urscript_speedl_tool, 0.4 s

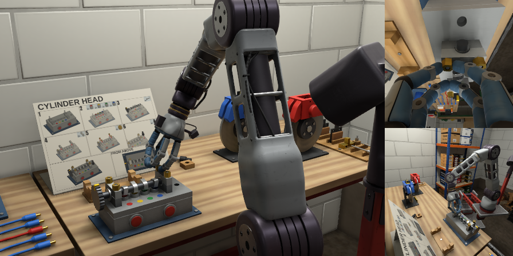R -109 453 1084, -42 87 -24, 51 1 -86, 12, tips 16 -15 146, 18 13 145, -18 6 146, -18 -5 146. Base. Camera 591, 0 30 95, 100 1 0

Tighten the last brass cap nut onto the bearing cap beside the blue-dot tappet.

speedl(in_tool([0.000, 0.000, 0.000, 0.00, 0.00, 0.00]), a=5)
rq_move(213)
set_thumb([0.003, -0.017, 0.002])
set_index([0.000, 0.018, 0.002])
set_middle([0.000, 0.019, 0.002])
set_ring([0.000, -0.019, 0.002])
set_base([0.000, 0.000, 0.000])
